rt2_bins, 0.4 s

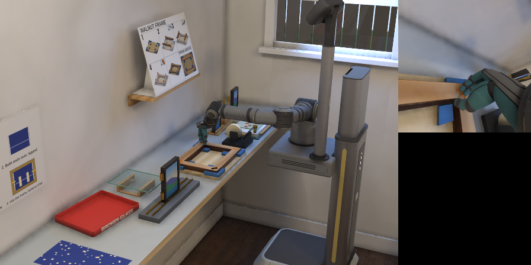R 482 229 45, -2 3 -100, 75 -66 -4, 17, tips 13 24 104, 18 53 104, 4 53 104. Base. Camera -648 2527 1102, 42 -83 -37, -89 -45 0

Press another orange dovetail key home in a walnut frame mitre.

0 128 128 127 128 128 128 186 128 128 128 128 130 129 128 130 129 128 128 128
